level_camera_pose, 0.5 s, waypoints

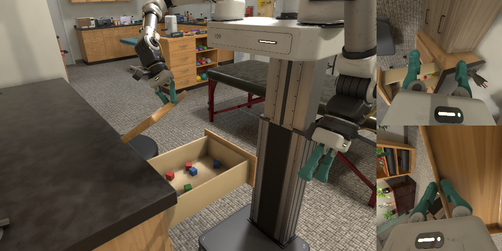R -68 275 714, 37 77 -52, -82 54 21, 6. L 241 322 390, -41 86 -29, -70 -50 -50, 71. Camera 1370, -2 45 89, 100 4 0
R483569429537577448418554521006 L560580347459586471430450450071

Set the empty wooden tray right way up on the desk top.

R438581429502592461401507513000
